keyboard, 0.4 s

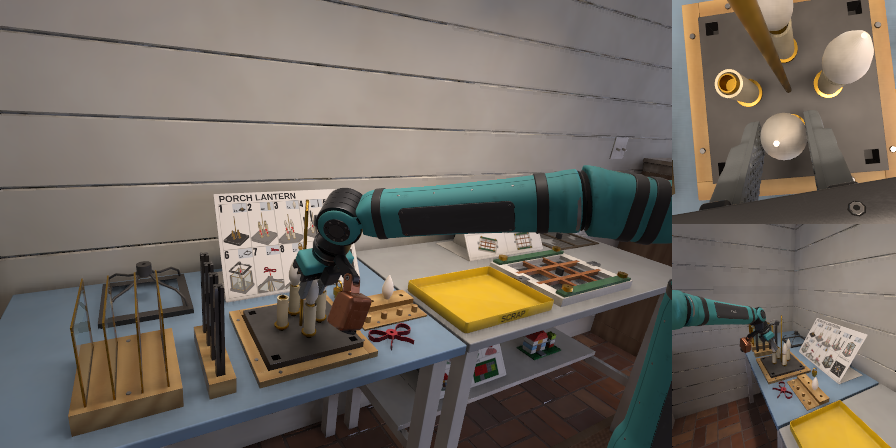R -23 407 761, -23 89 39, 84 -1 54, 31. Base. Camera 555, 2 31 95, 100 -7 0

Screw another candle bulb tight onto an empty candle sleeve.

> a2 f1 e44 x5
